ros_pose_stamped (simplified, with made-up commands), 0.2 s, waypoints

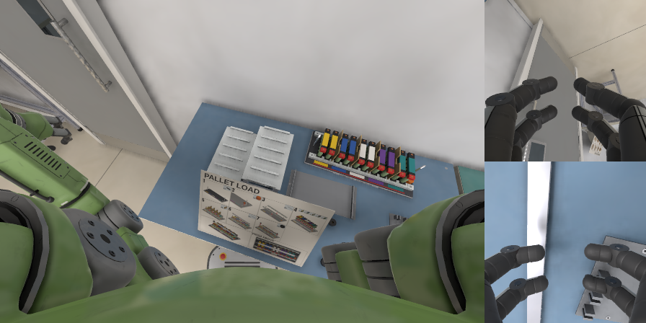R 118 -596 40, 0 0 -100, 100 -5 0, 37, tips 18 -27 130, 18 26 130, -18 26 130, -18 -26 130. L 399 519 384, 38 32 -87, -65 76 0, 17, tips 18 16 146, 18 -17 147, -18 -17 146, -18 16 146. Base. Head 0 62. Camera 96 0 825, 47 0 -88, 0 -100 0
right_pose: {position: {x: 0.1183, y: -0.5962, z: 0.0395}, orientation: {x: 0.725, y: 0.689, z: 0.000, w: 0.002}}
right_gripper: {position: 0.0371}
right_thumb: {thumb_x: 0.0185, thumb_y: -0.0267, thumb_z: 0.1303}
right_index: {index_x: 0.0184, index_y: 0.0264, index_z: 0.1304}
right_middle: {middle_x: -0.0184, middle_y: 0.0259, middle_z: 0.1305}
right_ring: {ring_x: -0.0184, ring_y: -0.0264, ring_z: 0.1305}
left_pose: {position: {x: 0.3989, y: 0.5190, z: 0.3842}, orientation: {x: -0.333, y: 0.907, z: 0.089, w: 0.243}}
left_gripper: {position: 0.0169}
left_thumb: {thumb_x: 0.0181, thumb_y: 0.0163, thumb_z: 0.1464}
left_index: {index_x: 0.0184, index_y: -0.0165, index_z: 0.1467}
left_middle: {middle_x: -0.0184, middle_y: -0.0166, middle_z: 0.1464}
left_ring: {ring_x: -0.0184, ring_y: 0.0160, ring_z: 0.1461}
base: {forward: 0.0000, left: 0.0000, turn_left: 0.000}
head: {pan: 0.000, tilt: 1.082}

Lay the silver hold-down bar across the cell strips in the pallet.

right_pose: {position: {x: 0.0932, y: -0.5919, z: 0.0318}, orientation: {x: 0.757, y: 0.654, z: -0.001, w: 0.001}}
right_gripper: {position: 0.0364}
right_thumb: {thumb_x: 0.0185, thumb_y: -0.0263, thumb_z: 0.1305}
right_index: {index_x: 0.0184, index_y: 0.0260, index_z: 0.1305}
right_middle: {middle_x: -0.0184, middle_y: 0.0261, middle_z: 0.1306}
right_ring: {ring_x: -0.0184, ring_y: -0.0260, ring_z: 0.1305}
left_pose: {position: {x: 0.3989, y: 0.5182, z: 0.3842}, orientation: {x: -0.329, y: 0.908, z: 0.088, w: 0.243}}
left_gripper: {position: 0.0163}
left_thumb: {thumb_x: 0.0181, thumb_y: 0.0158, thumb_z: 0.1465}
left_index: {index_x: 0.0184, index_y: -0.0166, index_z: 0.1466}
left_middle: {middle_x: -0.0184, middle_y: -0.0167, middle_z: 0.1463}
left_ring: {ring_x: -0.0184, ring_y: 0.0160, ring_z: 0.1460}
base: {forward: -0.0002, left: -0.0005, turn_left: -0.001}
head: {pan: 0.003, tilt: 1.081}
